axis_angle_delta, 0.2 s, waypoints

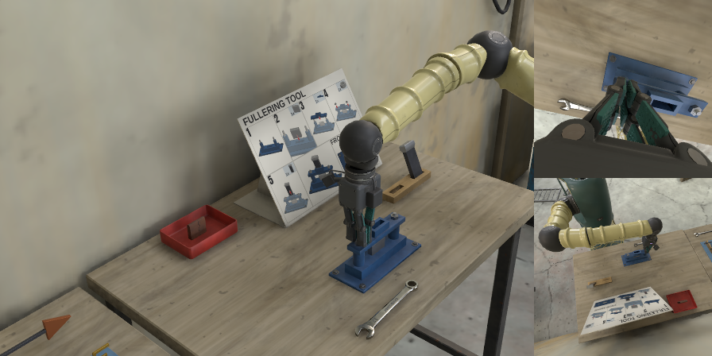R 684 167 111, 0 0 -100, -28 -96 0, 4. Base. Camera 223 1330 988, 44 -74 -50, -87 -48 -5

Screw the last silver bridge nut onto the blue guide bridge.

position: 0.1 0.1 -0.1; rotation: -0.03 -0.02 -1.00 13.0; gripper: 0.5
base: 0.0 0.0 0.0
